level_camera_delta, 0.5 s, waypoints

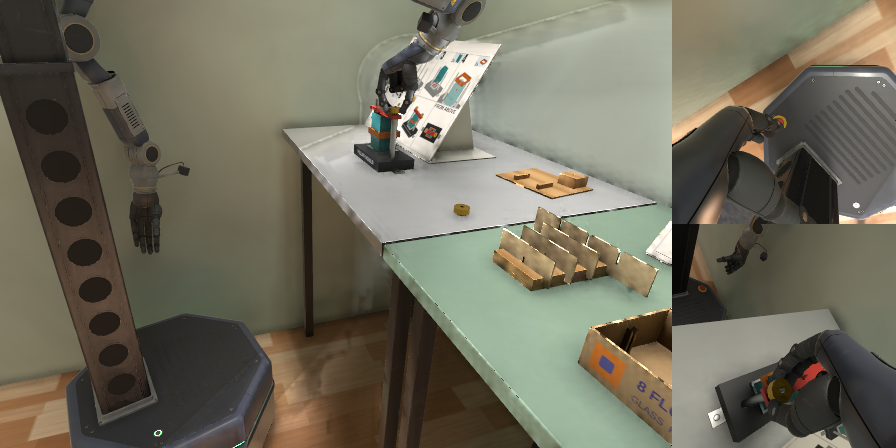R 134 171 948, 0 100 0, -84 0 55, 20, tips 14 31 124, 23 65 125, 6 65 125, -9 41 64, -21 39 58. L -480 545 1007, 26 69 -68, 40 -72 -57, 96, tips 15 12 123, 21 -106 124, 4 -106 125, -13 -107 122, -28 -104 102. Base. Camera 1109, 1 43 90, 100 -1 0

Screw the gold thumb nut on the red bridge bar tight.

R498501499500612500484t505535484i497480493m499483492r500500494l501501496 L500500500500500500500 B500500500
